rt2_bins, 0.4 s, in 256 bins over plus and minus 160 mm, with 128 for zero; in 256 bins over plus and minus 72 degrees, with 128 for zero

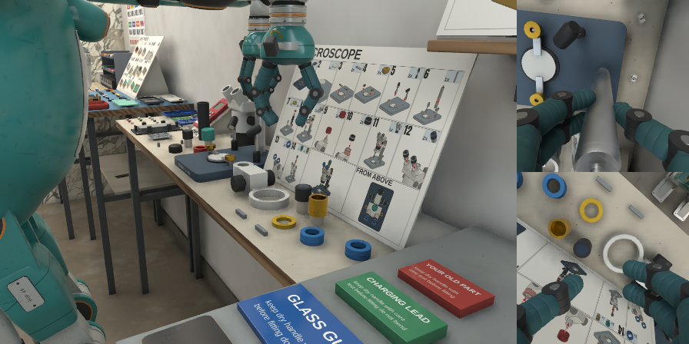R 420 -306 174, -1 -1 -100, -64 77 0, 34, tips 0 -26 145, 12 25 147, -12 25 147. L 539 -7 167, -1 -2 -100, 100 4 -1, 14, tips 0 16 145, 12 -14 146, -12 -17 146. Base. Camera 34 -898 305, 46 83 -31, 87 -49 0

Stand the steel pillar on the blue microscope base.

0 128 128 128 128 128 128 186 128 128 128 128 128 128 128 128 128 128 126 128 127 128 41 255 128 128 128 128 128 128 128 128 128 128 128 128
